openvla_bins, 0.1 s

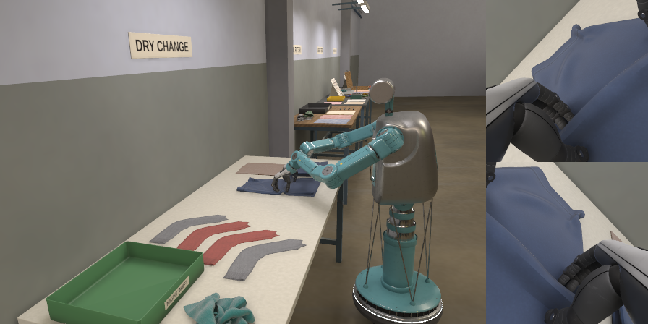R 284 109 2299, 4 96 26, -94 -6 35, 36, tips 15 17 124, 21 68 126, 4 68 125. L 219 157 2132, 4 96 27, 93 6 -35, 36, tips 14 -18 124, 21 -68 125, 4 -69 125. Base. Camera 1539, -5 -96 -26

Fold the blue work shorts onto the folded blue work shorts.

128 129 128 128 128 128 68 128 129 128 128 127 128 128 126 128 128 128 128 128 128 128 71 128 128 128 128 129 128 128 129 128 128 128 128
